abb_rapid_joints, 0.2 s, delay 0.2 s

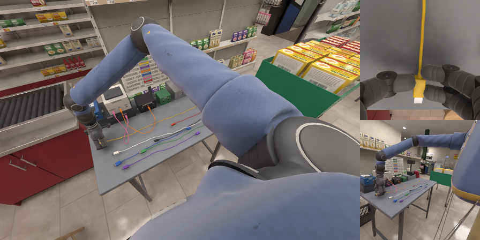R joints 95 8 -124 88 -52 6 1, 770 94 24, 1 9 -100, -99 16 0, 7, tips 0 -17 158, 15 10 159, -15 16 160. Torso joints 853. Base. Head -36 50. Camera 122 -48 784, 52 -38 -77, -59 -81 0
MoveAbsJ [95.2,7.6,-123.5,88.1,-52.4,5.9,0.8], vmax, fine, tool0;
g_MoveTo 7.3;
Set_thumb [0.0,-16.9,158.1];
Set_index [15.2,10.0,159.0];
Set_middle [-15.2,15.6,159.9];
Set_torso [852.9];
Set_base [0.0,0.0,0.0];
Set_head [-36.1,49.7];

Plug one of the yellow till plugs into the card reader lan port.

MoveAbsJ [96.7,10.0,-118.4,91.4,-58.1,4.3,25.1], vmax, fine, tool0;
g_MoveTo 0.0;
Set_thumb [0.0,-4.5,151.2];
Set_index [15.2,0.2,153.8];
Set_middle [-15.2,4.3,154.7];
Set_torso [847.6];
Set_base [0.0,0.1,0.0];
